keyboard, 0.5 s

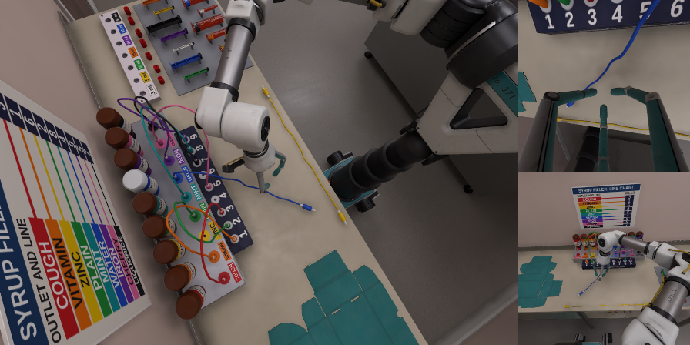R 73 700 176, 23 97 -10, 7 9 99, 32, tips 0 -22 199, 19 11 200, -20 11 199. Base. Camera 784, 6 96 26, 100 -7 0

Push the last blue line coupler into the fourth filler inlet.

> d32 f19 s44 k16 q48 l13
